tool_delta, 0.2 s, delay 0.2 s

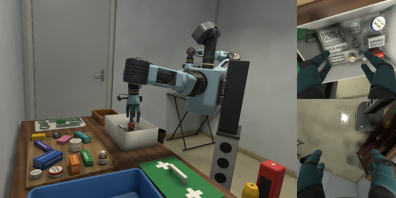R 320 112 1482, 0 100 0, -47 0 -88, 112, tips 19 -66 131, 19 66 131, -19 66 131, -19 -66 131. L -63 308 1005, 3 100 2, -30 -1 95, 79, tips 19 48 132, 19 -47 132, -19 -47 132, -19 46 132. Base. Camera 439, 2 19 98, 100 -8 0

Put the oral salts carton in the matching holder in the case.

R500502499500500500500 L602409485502501493509t500504500i500494499m500494499r500506499
